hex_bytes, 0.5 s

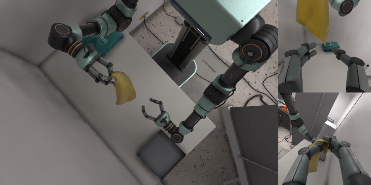R -96 712 127, 78 20 -60, -45 -49 -75, 0, tips 0 -1 144, 12 3 147, -12 6 147. L 52 1074 48, -69 -6 72, 72 1 69, 41, tips 0 29 145, 12 -29 146, -12 -29 146. Base. Camera 1322, 0 99 10, 100 0 0

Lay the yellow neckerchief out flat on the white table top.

800800800800800800FF280080080080080080080080080079878999776984E7E8C7B8007607E280087C7EC8008737EB800800800
